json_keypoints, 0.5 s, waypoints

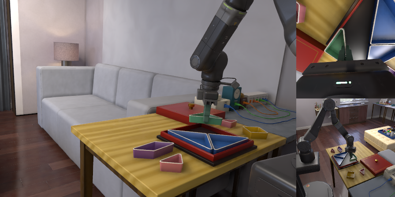R 519 -50 871, 9 -6 -99, -83 55 -10, 2. Base. Camera -138 549 1114, 87 -45 -20, -45 -89 6
{"arm": {"points": [508.4, -43.7, 990.8, 527.9, -56.4, 872.5, 509.5, -44.2, 870.3]}, "base": [0.0, 0.0, 0.000]}

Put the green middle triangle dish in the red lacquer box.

{"arm": {"points": [507.7, -41.3, 991.1, 526.5, -53.5, 872.8, 509.5, -42.3, 870.7]}}
